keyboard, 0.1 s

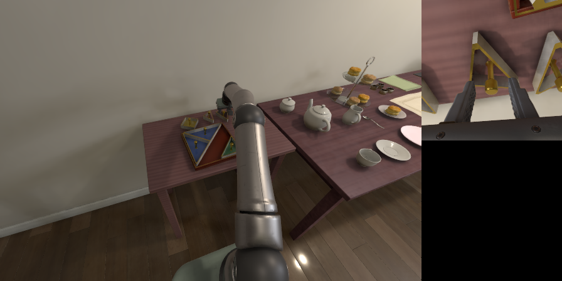R 80 619 883, -10 88 46, -98 0 -21, 42. Camera 669, 0 70 71, 100 0 0

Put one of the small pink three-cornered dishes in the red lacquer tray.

> f2 x40
